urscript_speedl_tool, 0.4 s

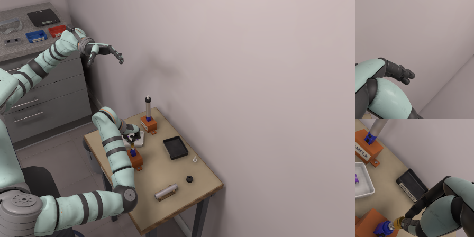R -139 952 835, 0 100 -1, 88 0 48, 0, tips 13 32 103, 14 45 104, 5 37 62. L -212 589 865, 26 4 -96, -97 3 -26, 81, tips 13 10 103, 18 -89 104, 3 -89 105. Base. Camera 1905, 3 70 72, 100 -5 0

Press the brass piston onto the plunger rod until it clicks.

speedl(in_tool([0.000, -0.003, 0.024, 0.00, 0.00, 0.00]), a=5) # right
rq_move(255) # right
set_thumb([0.000, 0.009, -0.004]) # right
set_index([0.001, -0.017, -0.004]) # right
set_middle([0.001, 0.000, -0.009]) # right
speedl(in_tool([0.000, 0.000, 0.000, 0.00, 0.00, 0.00]), a=5) # left
rq_move(0) # left
set_thumb([0.000, 0.000, 0.000]) # left
set_index([0.000, 0.000, 0.000]) # left
set_middle([0.000, 0.000, 0.000]) # left
set_base([0.000, 0.000, 0.000])
